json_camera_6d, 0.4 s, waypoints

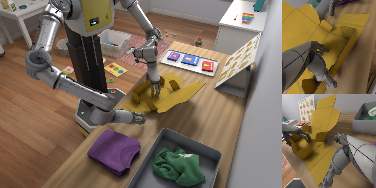R -69 102 1095, 2 -2 100, 97 23 -2, 104, tips 6 -39 115, 25 142 112, 7 143 113, -12 144 108. L 59 -42 1285, -12 59 80, -37 -77 52, 104, tips 9 11 130, 25 -114 132, 6 -125 128, -12 -116 129. Base. Camera 1633, 0 -73 -68
{"right": {"position": [-0.069, 0.102, 1.095], "rotation": [0.231, -0.973, -0.026, 0.973, 0.232, -0.019], "gripper": 0.104, "thumb": [0.006, -0.039, 0.115], "index": [0.025, 0.142, 0.112], "middle": [0.007, 0.143, 0.113], "ring": [-0.012, 0.144, 0.108]}, "left": {"position": [0.059, -0.042, 1.285], "rotation": [-0.923, 0.234, -0.305, -0.366, -0.774, 0.516], "gripper": 0.104, "thumb": [0.009, 0.011, 0.130], "index": [0.025, -0.114, 0.132], "middle": [0.006, -0.125, 0.128], "ring": [-0.012, -0.116, 0.129]}, "base": [0.000, 0.000, 0.000]}

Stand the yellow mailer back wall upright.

{"right": {"position": [-0.007, 0.099, 1.133], "rotation": [0.225, -0.966, -0.128, 0.953, 0.246, -0.178], "gripper": 0.104, "thumb": [0.006, -0.039, 0.115], "index": [0.025, 0.143, 0.111], "middle": [0.007, 0.143, 0.113], "ring": [-0.012, 0.144, 0.108]}, "left": {"position": [0.059, -0.037, 1.295], "rotation": [-0.921, 0.239, -0.308, -0.365, -0.805, 0.467], "gripper": 0.104, "thumb": [0.008, 0.011, 0.130], "index": [0.025, -0.115, 0.132], "middle": [0.006, -0.120, 0.129], "ring": [-0.012, -0.116, 0.129]}, "base": [0.000, 0.000, 0.000]}
